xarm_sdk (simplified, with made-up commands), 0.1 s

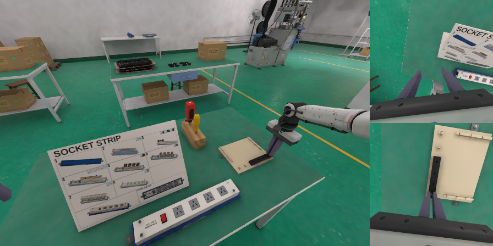R 496 -562 842, 0 0 -100, 99 15 0, 8. L 350 340 1108, 0 0 -100, 51 -86 0, 67. Base. Camera 154 -21 1391, 77 -19 -61, -24 -97 0
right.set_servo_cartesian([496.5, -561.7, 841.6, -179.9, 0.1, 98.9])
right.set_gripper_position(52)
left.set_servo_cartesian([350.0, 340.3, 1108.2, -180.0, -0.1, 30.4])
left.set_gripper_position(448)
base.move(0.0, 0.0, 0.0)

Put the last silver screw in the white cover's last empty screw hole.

right.set_servo_cartesian([495.8, -560.5, 863.6, -179.7, 0.1, 98.9])
right.set_gripper_position(0)
left.set_servo_cartesian([349.9, 340.4, 1108.3, -180.0, -0.1, 30.4])
